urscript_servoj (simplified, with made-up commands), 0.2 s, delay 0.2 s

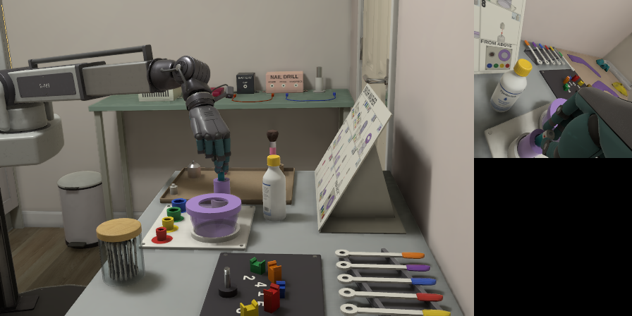R joints 42 95 216 -22 -64 38, 605 -576 121, 2 -2 -100, 24 -97 2, 6, tips 16 38 121, 24 60 122, 6 57 122, -8 29 64, -17 31 56. Torso joints 595. Base. Camera 495 -1719 466, 13 95 -28, 99 -14 -4
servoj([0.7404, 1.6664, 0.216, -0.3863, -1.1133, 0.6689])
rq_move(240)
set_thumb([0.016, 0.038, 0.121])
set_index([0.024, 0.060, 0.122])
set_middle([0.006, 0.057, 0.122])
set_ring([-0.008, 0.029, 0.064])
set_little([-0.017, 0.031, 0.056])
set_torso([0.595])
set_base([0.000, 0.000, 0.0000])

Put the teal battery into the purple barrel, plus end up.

servoj([0.7400, 1.6514, 0.215, -0.3894, -1.0997, 0.6754])
rq_move(255)
set_thumb([0.016, 0.055, 0.114])
set_index([0.022, 0.050, 0.119])
set_middle([0.006, 0.050, 0.119])
set_ring([-0.008, 0.028, 0.064])
set_little([-0.017, 0.031, 0.057])
set_base([0.000, 0.000, 0.0002])
